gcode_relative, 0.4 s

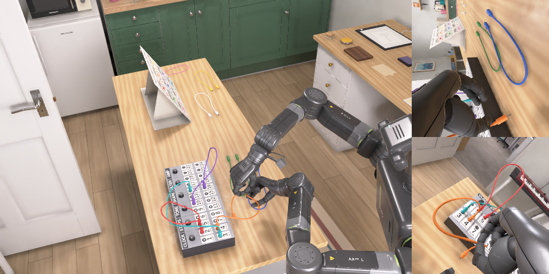R 560 -102 168, 0 1 -100, 83 56 0, 0, tips 18 40 107, 19 52 109, 6 45 63, -10 43 56, -22 42 51. L 530 -146 86, 69 22 -69, -32 95 -2, 24, tips 15 -27 124, 23 -66 125, 6 -66 125, -10 -40 66, -21 -39 59. Base. Camera 535 861 1213, 11 -77 -63, -99 -9 -6

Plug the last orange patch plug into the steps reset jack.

T2 G91 G1 X40.8 Y20.1 Z-24.8 A-6.6 B0.2 C-0.3 S24.6
